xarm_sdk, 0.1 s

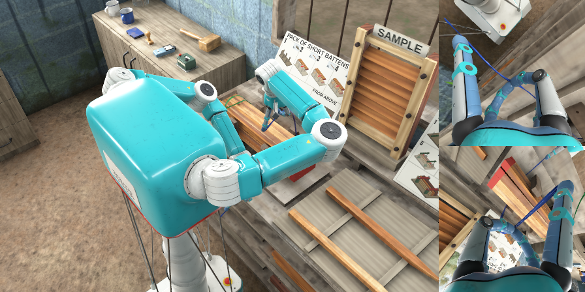R 463 -59 1170, 31 0 -95, -2 100 0, 0, tips 0 -4 111, 87 0 116, 0 7 111, -79 0 120. L 282 -55 831, 0 0 -100, -1 100 0, 0, tips 0 6 111, 85 0 118, 0 -4 110, -85 0 118. Base. Camera -320 -792 2093, 40 58 -71, 79 -62 -6
right.set_servo_cartesian([462.9, -59.0, 1170.0, -179.9, 18.0, -178.6])
right.set_gripper_position(0)
right.move_thumb(0.0, -4.2, 110.7)
right.move_index(86.6, 0.0, 116.5)
right.move_middle(0.0, 6.6, 110.9)
right.move_ring(-78.7, 0.0, 119.9)
left.set_servo_cartesian([282.0, -55.4, 831.0, -179.7, 0.1, -179.3])
left.set_gripper_position(0)
left.move_thumb(0.0, 6.3, 110.9)
left.move_index(84.9, 0.0, 117.6)
left.move_middle(0.0, -4.4, 110.1)
left.move_ring(-84.8, 0.0, 117.7)
base.move(0.0, 0.0, 0.0)

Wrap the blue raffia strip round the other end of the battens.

right.set_servo_cartesian([462.9, -58.8, 1170.2, -179.8, 18.0, -178.6])
right.set_gripper_position(3)
right.move_thumb(0.0, -1.3, 108.6)
right.move_index(86.5, 0.0, 116.5)
right.move_middle(0.0, 1.9, 107.6)
right.move_ring(-78.8, 0.0, 119.9)
left.set_servo_cartesian([282.0, -55.3, 831.1, -179.7, 0.1, -179.3])
left.set_gripper_position(8)
left.move_thumb(0.0, 10.8, 110.4)
left.move_index(91.3, 0.0, 112.6)
left.move_middle(0.0, -9.9, 110.1)
left.move_ring(-90.9, 0.0, 112.6)
